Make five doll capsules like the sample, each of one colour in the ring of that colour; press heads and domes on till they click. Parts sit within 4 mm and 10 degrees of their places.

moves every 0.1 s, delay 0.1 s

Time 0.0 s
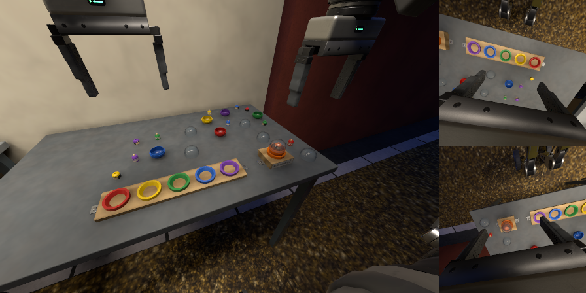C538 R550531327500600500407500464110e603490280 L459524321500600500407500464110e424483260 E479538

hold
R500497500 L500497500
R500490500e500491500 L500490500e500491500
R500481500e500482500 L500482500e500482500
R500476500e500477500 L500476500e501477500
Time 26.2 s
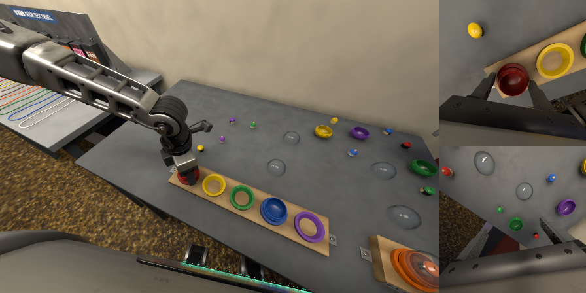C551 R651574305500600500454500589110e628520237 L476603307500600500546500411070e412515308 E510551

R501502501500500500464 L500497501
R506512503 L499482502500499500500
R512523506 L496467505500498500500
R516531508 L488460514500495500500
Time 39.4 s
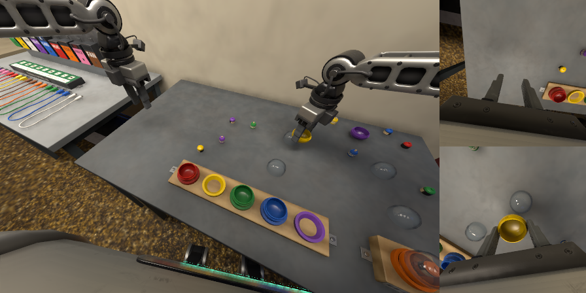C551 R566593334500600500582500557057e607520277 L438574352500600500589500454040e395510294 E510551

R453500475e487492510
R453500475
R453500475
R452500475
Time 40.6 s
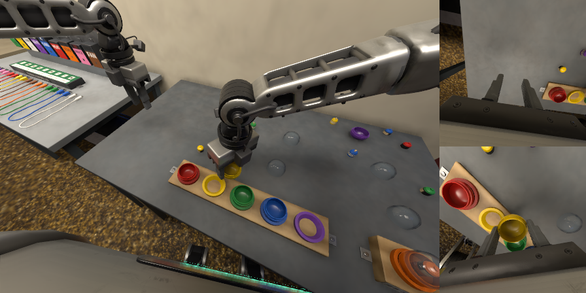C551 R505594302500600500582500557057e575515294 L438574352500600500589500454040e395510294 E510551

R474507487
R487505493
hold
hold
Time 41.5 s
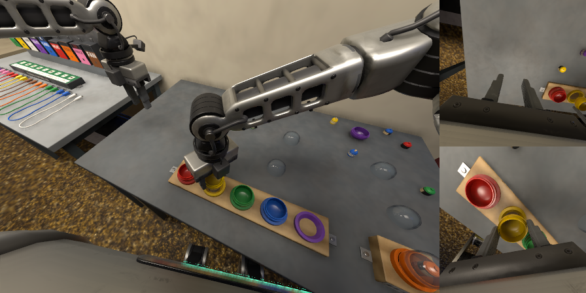C551 R496598298500600500582500557057e563517297 L438574352500600500589500454040e395510294 E510551

R500512500
hold
hold
hold
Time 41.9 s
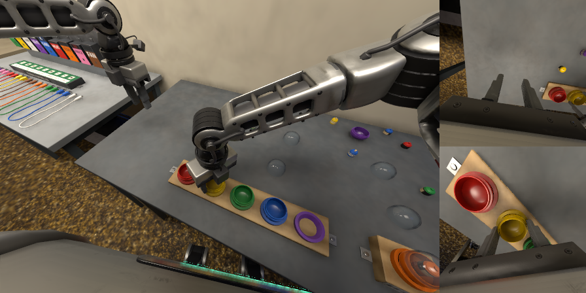C551 R496603298500600500582500557057e562521298 L438574352500600500589500454040e395510294 E510551

R500500500500500500513
hold
hold
hold
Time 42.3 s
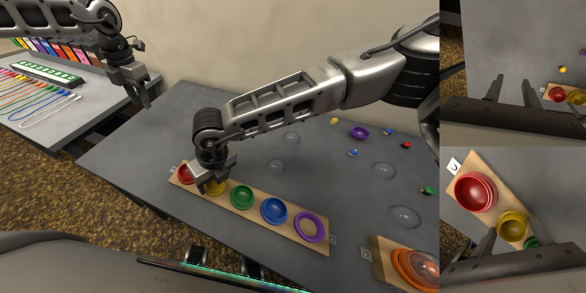C551 R496603298500600500582500557070e562521298 L438574352500600500589500454040e395510294 E510551

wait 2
R503482501
R508464504501500501500
R522461509503500502500
R537470514504501503504
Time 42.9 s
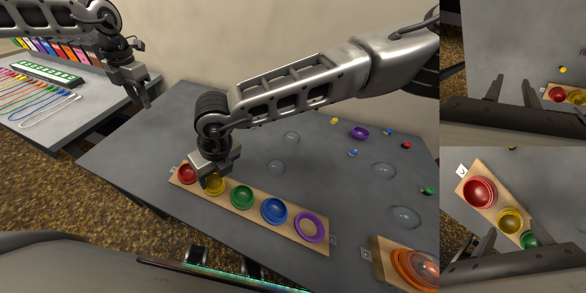C551 R500592299499600502582500557070e569514296 L438574352500600500589500454040e395510294 E510551

R547482519505501504500
R551493521506501504500
R553501520506502504500
R553503520506502504500e550504470
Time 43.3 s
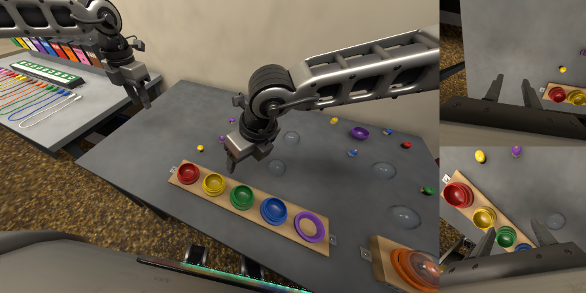C551 R518587307493599509583500556074e587512289 L438574352500600500589500454040e395510294 E510551

R553504521506502504500e547507467
R553504522507501503500e543509465
R553504521507501503500e538511464
R553503521506501504500e533511463
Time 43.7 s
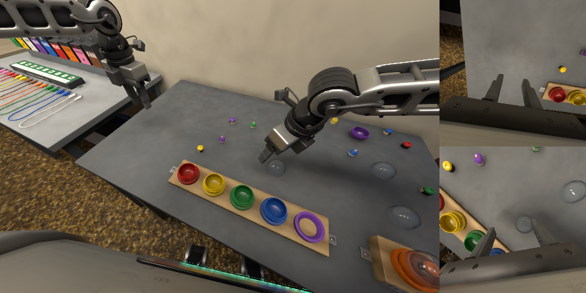C551 R541589315488597519584500554074e607515275 L438574352500600500589500454040e395510294 E510551

R553503521506502504500e529512463
R554504521507502504500e524511464
R553503521507502503500e520512467
R553503521506501503500e516512471
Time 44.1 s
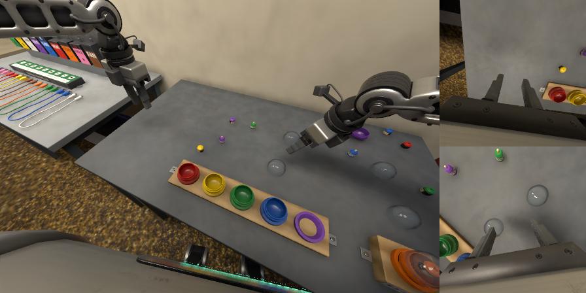C551 R564590324482594528585501552074e620520259 L438574352500600500589500454040e395510294 E510551

R553503521506501504500e512510475
R553503521507502504500
R553503521507502503500
R553503521507501503500
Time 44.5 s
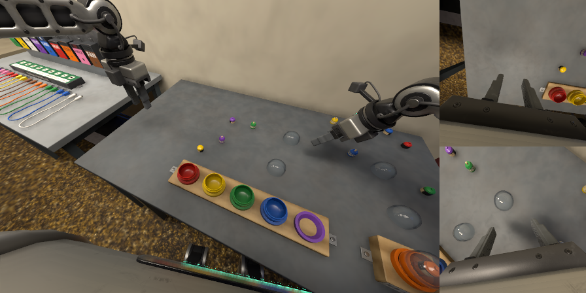C551 R589592334477589538587501550074e626526247 L438574352500600500589500454040e395510294 E510551

R553503521507501503500
R553503521507501503500
R553503521507501503500
R553503521507502504500
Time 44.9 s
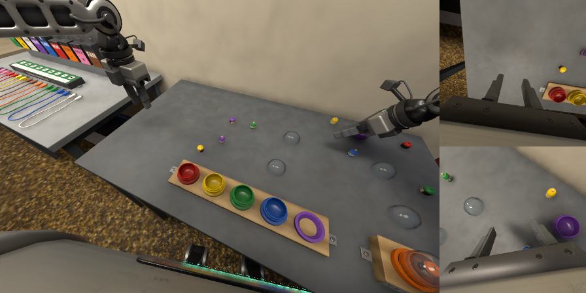C551 R609593342474585546587500549074e626529246 L438574352500600500589500454040e395510294 E510551

R553505521507502504500
R551506521507501503500
R542508517506501502500
R530509511504501501500
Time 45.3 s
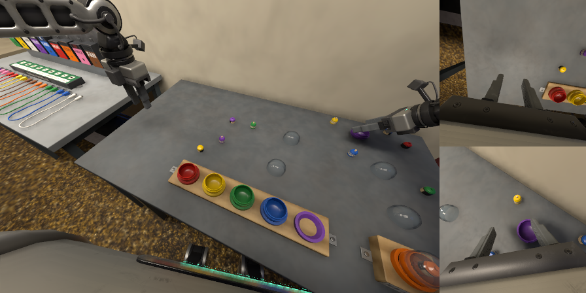C551 R630595351470578555588501547074e624535253 L438574352500600500589500454040e395510294 E510551

R515506505
R505502502
hold
hold
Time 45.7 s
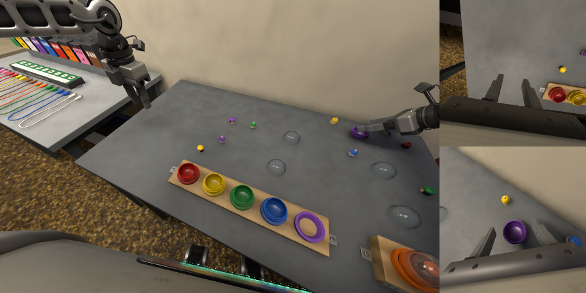C551 R636597353470577557589501546074e621539259 L438574352500600500589500454040e395510294 E510551

R500513499
R500524499
R500522499
R500511500
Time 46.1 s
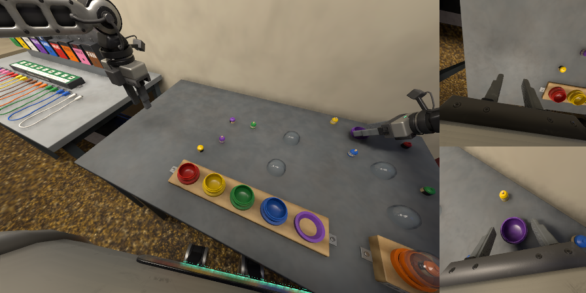C551 R636604352470577557589500546074e620543260 L438574352500600500589500454040e395510294 E510551

R500504500
hold
hold
R500500500500500500480
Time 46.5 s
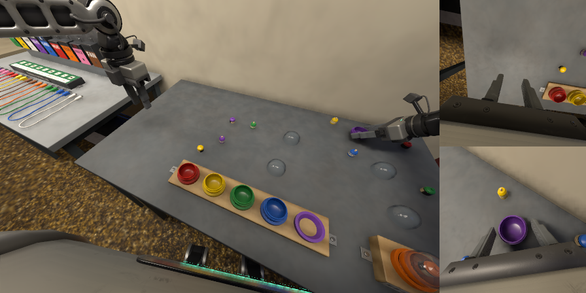C551 R636605352470577557589500546074e619543260 L438574352500600500589500454040e395510294 E510551

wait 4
R500500500500500500496
hold
hold
R496483496500499500500
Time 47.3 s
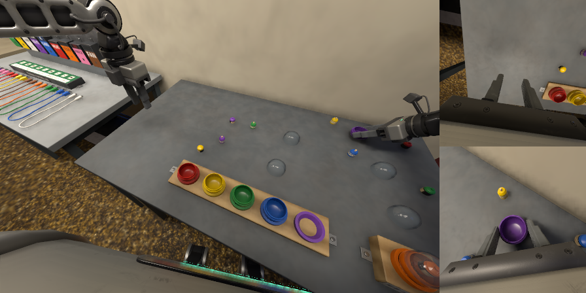C551 R636605352470577557589500546057e619543260 L438574352500600500589500454040e395510294 E510551

R491468491500496500500
R480466480500491500500e515476471
R468476470500486500500
R462486463500483501500
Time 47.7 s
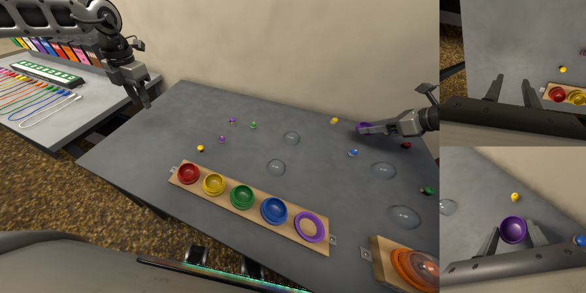C551 R630594347466577554584500554057e624537253 L438574352500600500589500454040e395510294 E510551

R460494460500481501500
R459498460500480500500
R458500459500481500500
R458500459499481501500
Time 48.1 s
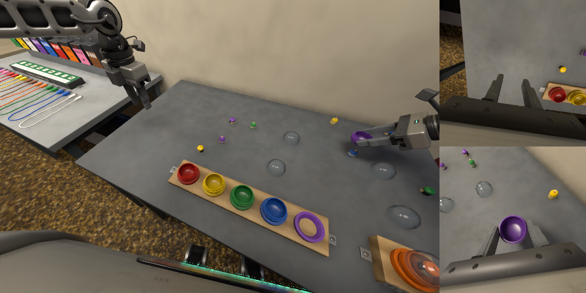C551 R613592330453577543567499574057e628534238 L438574352500600500589500454040e395510294 E510551

R459501459499481501500
R459501459500480500500
R460500459500481500500
R460500459500481501500
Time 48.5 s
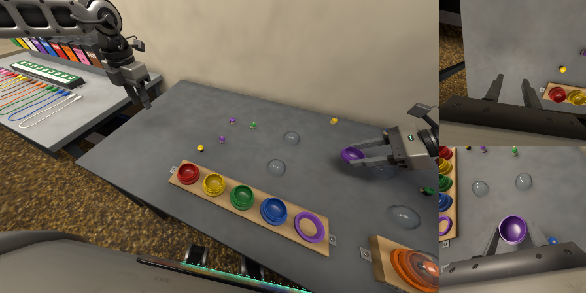C551 R596592313443577529544499590057e630534228 L438574352500600500589500454040e395510294 E510551

R460500459499481501500
R460500459499481500500
R461500459500481500500
R461501459500481501500
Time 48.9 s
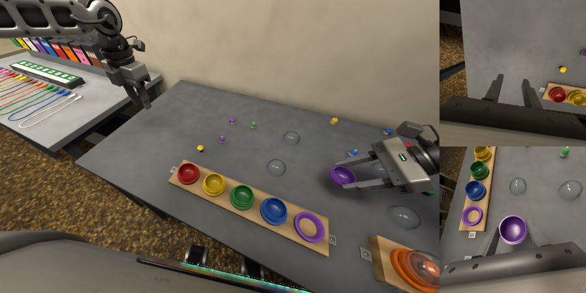C551 R579592295437577512518500598057e630533221 L438574352500600500589500454040e395510294 E510551

R462501459500481500500
R462502459499482500500
R463504461499483500500
R470506468500486501500
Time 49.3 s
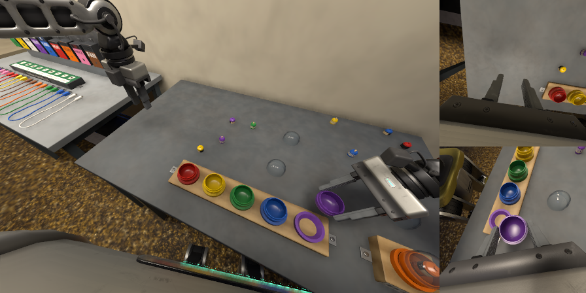C551 R562593278436577494491500600057e629533219 L438574352500600500589500454040e395510294 E510551

R479507478500490501500
R490505489500494500500
R497502496
hold
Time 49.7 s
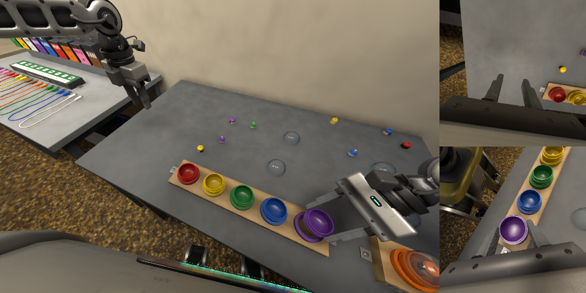C551 R555595270437577486478500598057e630534220 L438574352500600500589500454040e395510294 E510551

R500500500
R500502501
R500511500
R499519500
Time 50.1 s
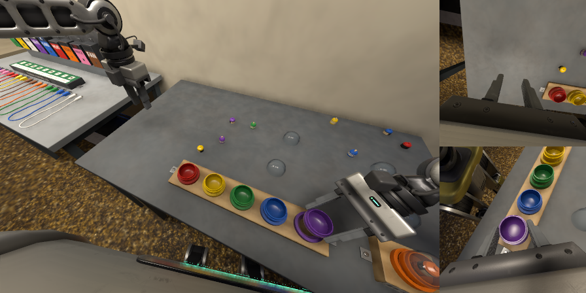C551 R555596270437577486478500598057e630534221 L438574352500600500589500454040e395510294 E510551

R499518500
R500511501
R500505500
hold
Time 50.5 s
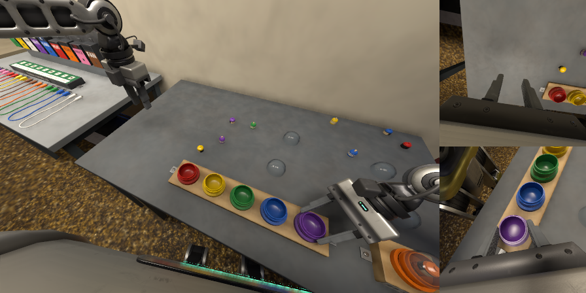C551 R555602270437577486478500598057e630536223 L438574352500600500589500454040e395510294 E510551

hold
R500501500500500500513
hold
hold
hold
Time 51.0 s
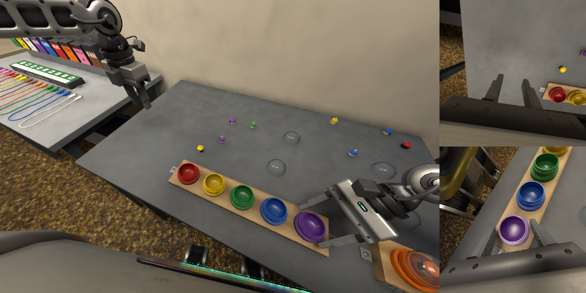C551 R555602270437577486478500598070e630536223 L438574352500600500589500454040e395510294 E510551

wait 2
R505482503500502500500
R511467507500505500500
R522468514500511500500
R532479521500517500470
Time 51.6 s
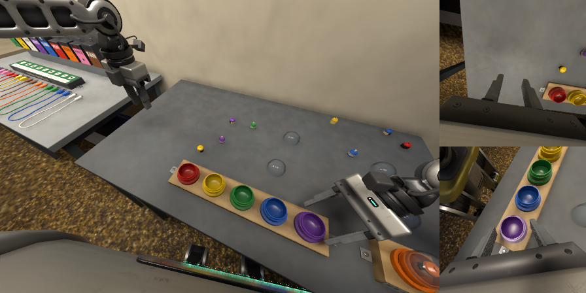C551 R557595271437577488481500598070e629534219 L438574352500600500589500454040e395510294 E510551

R538490525500519500500
R539497525499519500500
R539501525500519500500
R539502525500520500500
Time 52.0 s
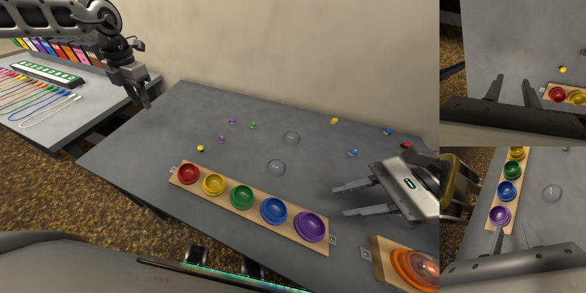C551 R572590281436577504507500600040e629532212 L438574352500600500589500454040e395510294 E510551

R539503524500520500500
R540503524500519500500
R540503525500519500500
R540503525500519500500
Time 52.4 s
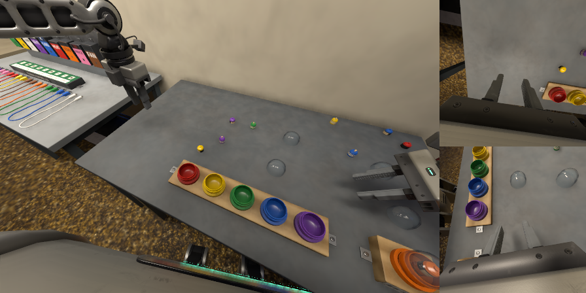C551 R591591293440577524538501592040e628531210 L438574352500600500589500454040e395510294 E510551

R540503525500519500500
R540503525501520499500
R540503524501520499500
R541503524500519500500
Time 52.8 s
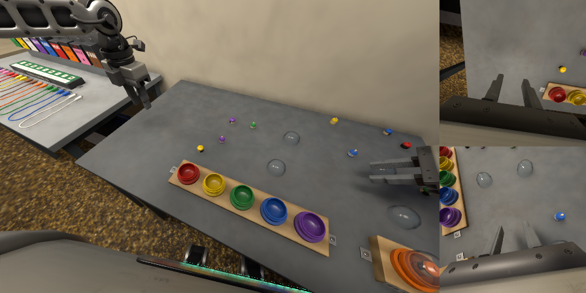C551 R605592302448576538560500580040e629531211 L438574352500600500589500454040e395510294 E510551

R541502524500519500500
R541502524500520500500
R541503523500520499500
R541503523500519499500
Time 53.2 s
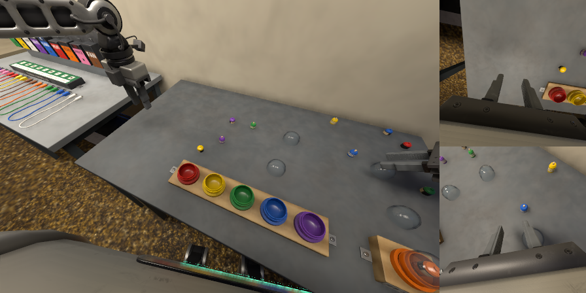C551 R623593312461576551580501560040e629533216 L438574352500600500589500454040e395510294 E510551

R541503523500519500500
R542503523500519500500
R542503523500520499500e501502521
R542503523500520499500e500501523
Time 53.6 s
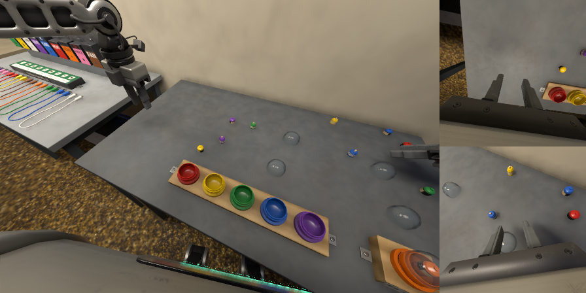C551 R641594322477577560594501535040e630535223 L438574352500600500589500454040e395510294 E510551

R542502523501519499500
R542504522500519500500
R541505521500520500500
R540506521500519499500
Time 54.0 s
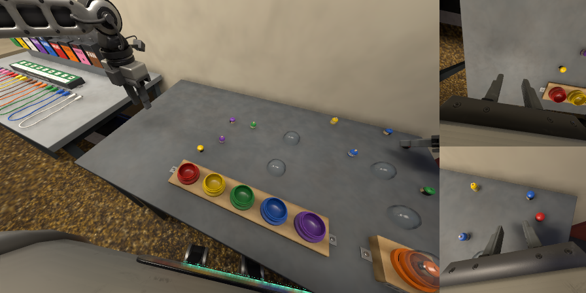C551 R661596333497577564600501504040e628536238 L438574352500600500589500454040e395510294 E510551

R533508517500515499500
R524509512500511500500
R513507506500506500500
R504502502
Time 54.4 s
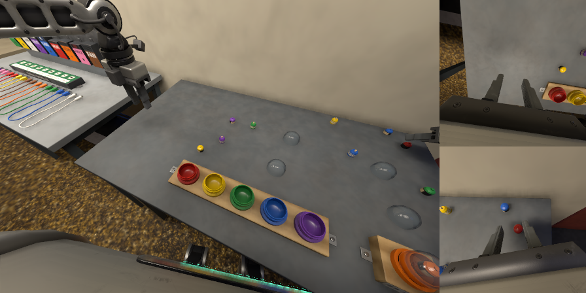C551 R672599338509577564599501485040e626539247 L438574352500600500589500454040e395510294 E510551

hold
hold
R501512500
R501523500
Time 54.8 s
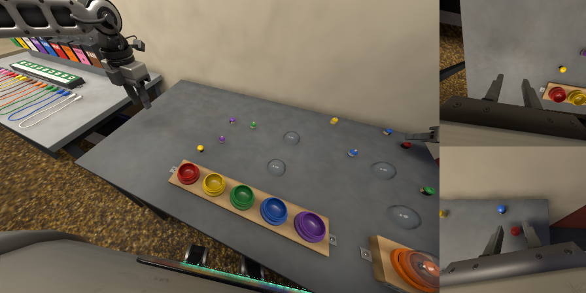C551 R674599339511577564599500483040e625540249 L438574352500600500589500454040e395510294 E510551

R501521500
R500511500
R500504499
hold
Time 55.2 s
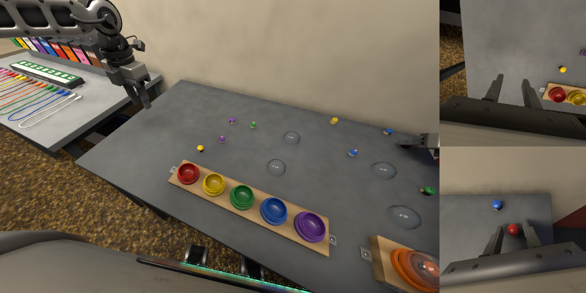C551 R674606339511577563599500483040e624544251 L438574352500600500589500454040e395510294 E510551

hold
R500500500500501500460
hold
R500500500500500500500
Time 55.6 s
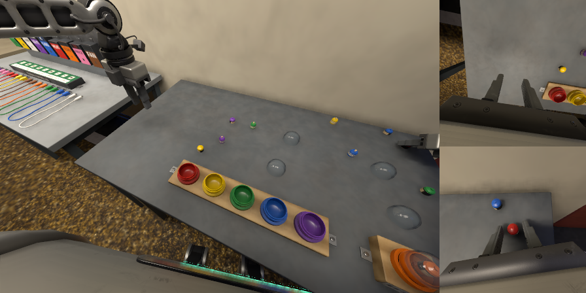C551 R674607339511577563599500483039e624544251 L438574352500600500589500454040e395510294 E510551

hold
hold
hold
R498483496500497500500
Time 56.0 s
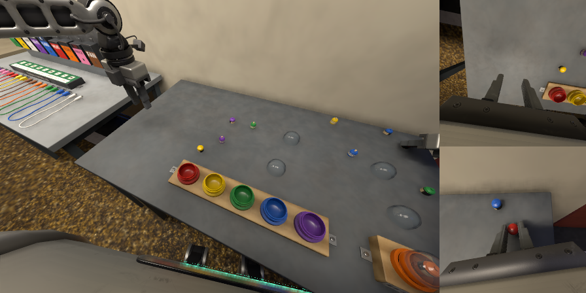C551 R674607339511577563599500483022e624544251 L438574352500600500589500454040e395510294 E510551

R496467490500494500500
R492466478500488500500
R487477470500483500500
R486486467500481500500
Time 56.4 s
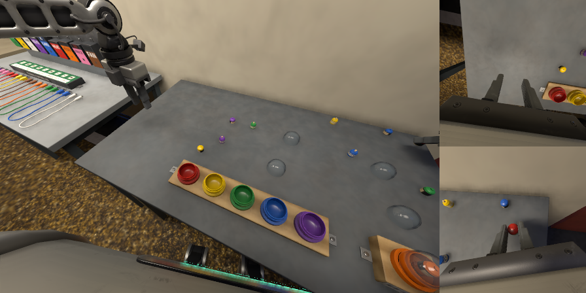C551 R671595331501577564600500498022e628538239 L438574352500600500589500454040e395510294 E510551

R485492466500480500500
R485496465500480501500
R486498465500480501500
R486500465500480500500
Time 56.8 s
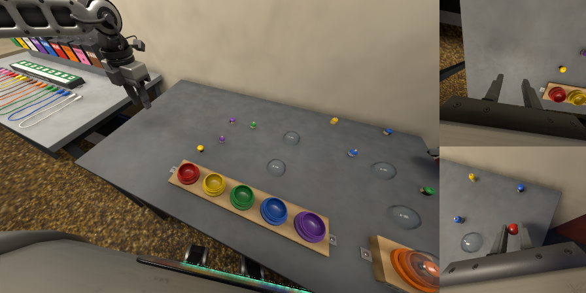C551 R664592316483577562596500527022e630536227 L438574352500600500589500454040e395510294 E510551

R486500465500480500500
R486499465500480500500
R486499465500480500500
R486500465500481500500
